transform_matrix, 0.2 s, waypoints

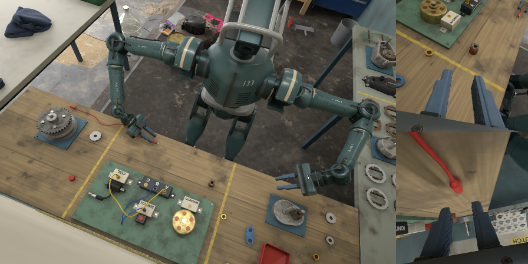R 317 -281 44, 3 82 -57, -100 5 1, 26. L 385 309 219, 28 -77 -57, -94 -34 0, 26. Base. Camera 777 25 1039, -50 -9 -86, -34 93 10
right matrix: -0.034 -0.999 0.034 0.317 -0.566 0.047 0.823 -0.281 -0.824 0.009 -0.567 0.044; gripper: 0.026
left matrix: 0.198 -0.940 0.277 0.385 -0.535 -0.341 -0.773 0.309 0.822 0.005 -0.570 0.219; gripper: 0.026
base: 0.000 0.000 0.000

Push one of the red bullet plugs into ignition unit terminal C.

right matrix: -0.022 -0.999 0.031 0.316 -0.562 0.038 0.826 -0.283 -0.827 0.001 -0.563 0.025
left matrix: 0.198 -0.940 0.277 0.384 -0.535 -0.341 -0.773 0.309 0.822 0.005 -0.570 0.218
